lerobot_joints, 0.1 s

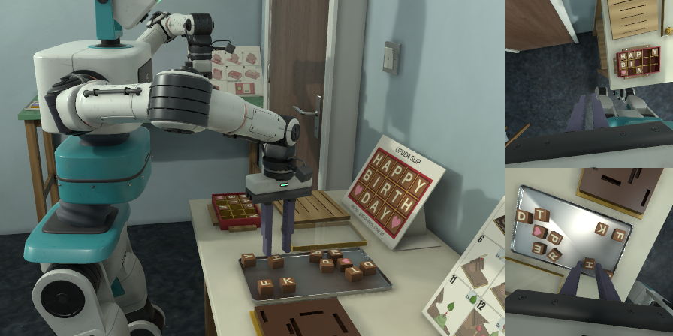R joints 107 47 -120 108 -84 70 -53, 439 -232 49, 0 0 -100, -94 -33 0, 33. L joints 146 70 -118 141 -59 93 76, 260 260 218, 0 0 -100, 16 -99 0, 14. Torso joints 380. Base. Camera 335 -1200 562, 5 94 -33, 100 -5 2
{"right_j1.pos": 106.6, "right_j2.pos": 47.3, "right_j3.pos": -120.1, "right_j4.pos": 107.7, "right_j5.pos": -84.2, "right_j6.pos": 69.7, "right_j7.pos": -53.1, "right_grip.pos": 26, "left_j1.pos": 146.0, "left_j2.pos": 70.4, "left_j3.pos": -117.8, "left_j4.pos": 140.7, "left_j5.pos": -59.5, "left_j6.pos": 93.3, "left_j7.pos": 75.9, "left_grip.pos": 11, "t1.pos": 380.2, "forward.pos": 0.0, "left.pos": 0.0, "turn_left.pos": 0.0}

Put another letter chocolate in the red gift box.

{"right_j1.pos": 106.5, "right_j2.pos": 47.2, "right_j3.pos": -120.2, "right_j4.pos": 107.9, "right_j5.pos": -84.5, "right_j6.pos": 69.5, "right_j7.pos": -52.7, "right_grip.pos": 26, "left_j1.pos": 146.0, "left_j2.pos": 70.4, "left_j3.pos": -117.8, "left_j4.pos": 140.7, "left_j5.pos": -59.5, "left_j6.pos": 93.3, "left_j7.pos": 75.9, "left_grip.pos": 11, "t1.pos": 380.2, "forward.pos": 0.1, "left.pos": 0.0, "turn_left.pos": 0.0}
